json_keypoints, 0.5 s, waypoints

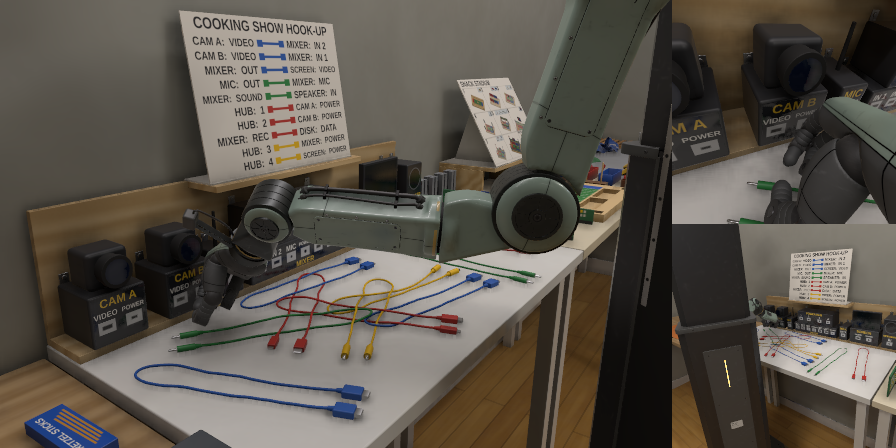R 549 -358 32, 45 -2 -89, -16 -99 -6, 9, tips 22 36 129, 23 77 131, 8 52 89, -13 48 80. Base. Camera 624 500 426, -33 -90 -27, -94 35 -1
{"arm": {"points": [494.3, -354.9, 138.5, 551.0, -343.2, 32.3, 546.3, -372.1, 30.7], "thumb": [22.0, 36.0, 129.0], "index": [23.4, 76.5, 130.9], "middle": [8.0, 52.3, 89.5], "ring": [-13.4, 48.2, 79.9]}, "base": [0.0, 0.0, 0.000]}

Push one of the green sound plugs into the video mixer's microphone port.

{"arm": {"points": [494.8, -353.9, 129.9, 551.8, -342.3, 23.9, 547.1, -371.4, 22.3], "thumb": [21.9, 36.4, 128.5], "index": [23.1, 76.7, 130.9], "middle": [7.9, 52.4, 88.7], "ring": [-13.4, 48.3, 80.0]}}
